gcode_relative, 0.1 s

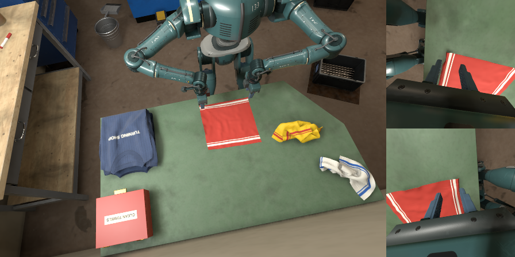R 323 -226 883, 1 0 -100, -100 1 -1, 41. L 317 46 884, 0 1 -100, 100 0 0, 41. Base. Camera 872 -294 1843, -39 -1 -92, 18 98 -8

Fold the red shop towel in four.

T1 G91 G1 X11.7 Y0.3 Z6.7
T2 G91 G1 X12.4 Y0.1 Z6.9
